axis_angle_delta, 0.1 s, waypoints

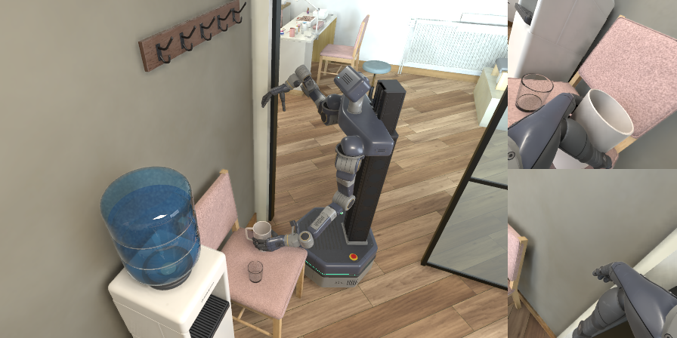R 404 -231 1029, 19 16 -97, 98 -9 17, 96, tips 15 -12 123, 21 106 124, 4 106 125, -13 107 122, -28 104 102. L 474 284 567, 65 -70 -31, -73 -68 0, 84, tips 16 7 124, 20 -93 126, 3 -90 126, -13 -92 122, -28 -89 108. Camera 472 1392 1873, 2 -79 -62, -100 -2 -2

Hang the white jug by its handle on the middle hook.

right position: 0.0 0.0 0.0; rotation: -0.58 -0.81 0.01 0.1
left position: 0.1 0.3 3.3; rotation: -0.80 -0.58 -0.15 0.8; gripper: 6.9; thumb: 0.0 -3.6 0.3; index: 0.1 1.5 0.1; middle: 0.1 2.4 -0.5; ring: 0.0 0.4 0.0; little: 0.0 0.3 0.1
